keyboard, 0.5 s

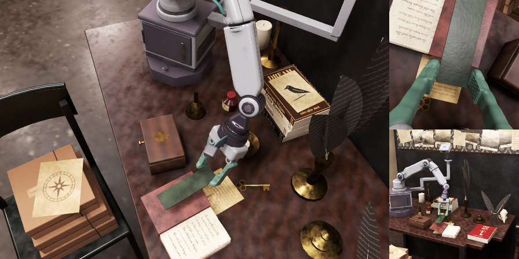R 38 729 401, -38 89 -24, -55 0 83, 43. Camera 836, 0 81 59, 100 0 0

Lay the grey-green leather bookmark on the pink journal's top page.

> d36 f23 s69 q2 x10
